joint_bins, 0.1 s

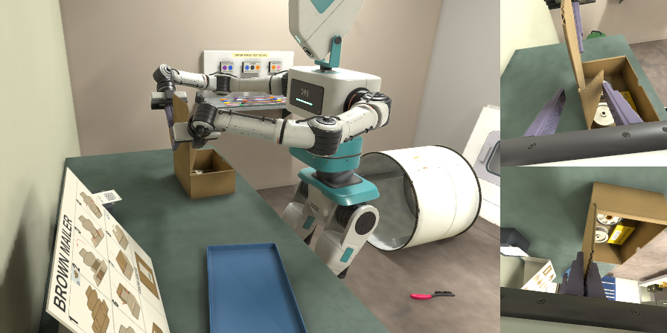R joints 82 44 -68 69 -61 82 -64, 568 -166 169, 3 71 -71, -100 3 -1, 2. L joints 85 27 -80 66 131 -64 -63, 571 -18 174, -3 -83 -56, -100 4 0, 70. Torso joints 349. Base. Camera 883 1075 554, -41 -83 -37, -90 43 4

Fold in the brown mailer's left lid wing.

128 128 128 128 128 128 128 1 128 128 128 128 128 128 128 81 128 128 128 128
